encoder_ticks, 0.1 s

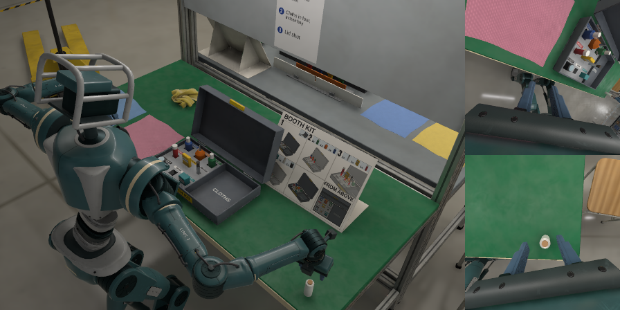R joints 111 113 -111 88 -90 75 -31, 277 -656 911, 28 3 -96, 10 -99 0, 55. L joints 125 95 -123 119 -68 78 -148, 342 337 984, 7 -47 -88, 14 -87 47, 30. Torso joints 391. Base. Camera -535 -973 2094, 60 47 -65, 63 -78 1
3313,3338,788,3044,1028,2896,1690,55,3475,3134,647,3401,1275,2939,362,30,391,0,0,2048

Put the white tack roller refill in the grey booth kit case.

3312,3335,785,3034,1030,2891,1683,55,3475,3134,647,3401,1275,2939,362,30,391,0,0,2048
